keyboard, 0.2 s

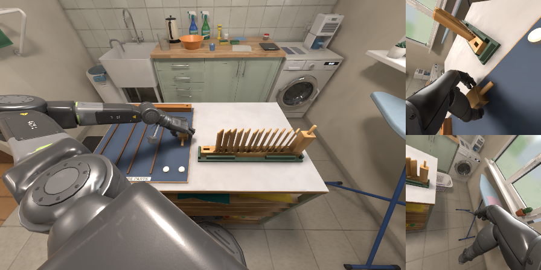R 541 217 -80, 0 100 0, 59 0 81, 96, tips 15 -12 123, 21 106 124, 4 106 125, -13 107 122, -28 104 102. L -107 522 456, 0 94 34, -100 -1 1, 57, tips 15 -11 124, 24 -83 125, 6 -83 125, -10 -40 66, -21 -39 60. Base. Head 36 48. Camera 1411, -1 75 66, 100 1 0

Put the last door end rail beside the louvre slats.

L> f4 x1
